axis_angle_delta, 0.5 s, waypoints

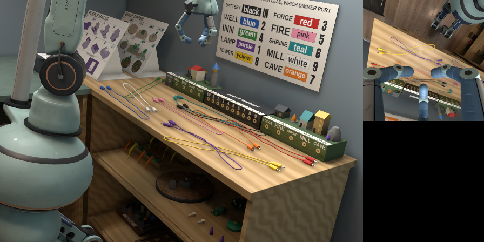R 319 -140 325, 0 0 -100, 0 100 0, 35, tips 0 -29 133, 20 12 133, -20 12 133. Base. Camera -416 -1160 539, 54 77 -34, 84 -53 11

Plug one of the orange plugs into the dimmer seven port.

position: -0.3 0.0 0.1; rotation: -0.13 -0.99 -0.01 0.2; gripper: 2.7; thumb: 0.0 0.8 -0.1; index: -0.2 -0.1 0.0; middle: 0.2 -0.1 0.0
base: 1.8 -0.1 0.1
